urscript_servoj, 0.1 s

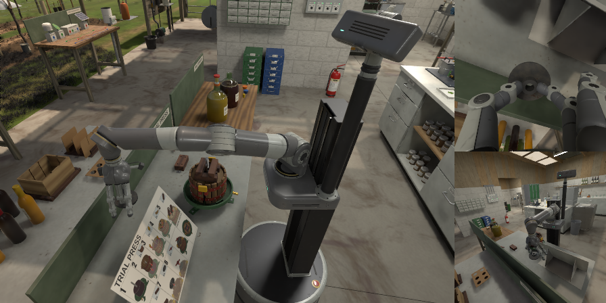R joints -33 62 -56 53 17 101 -140, 770 137 998, 1 1 -100, -18 98 1, 25, tips 0 -27 175, 30 104 173, 0 22 177, -30 95 176. Torso joints 743. Base. Camera 370 878 1790, -2 -79 -61, -100 2 1
servoj([-0.5737, 1.0823, -0.9758, 0.9174, 0.2948, 1.7550, -2.4448])
rq_move(212)
set_thumb([0.000, -0.027, 0.175])
set_index([0.030, 0.104, 0.173])
set_middle([0.000, 0.022, 0.177])
set_ring([-0.030, 0.095, 0.176])
set_torso([0.743])
set_base([0.000, 0.000, 0.0000])

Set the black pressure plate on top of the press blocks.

servoj([-0.5910, 0.9851, -0.9890, 0.9932, 0.2111, 1.7942, -2.4912])
rq_move(238)
set_thumb([0.000, -0.011, 0.170])
set_index([0.030, 0.108, 0.171])
set_middle([0.000, -0.002, 0.167])
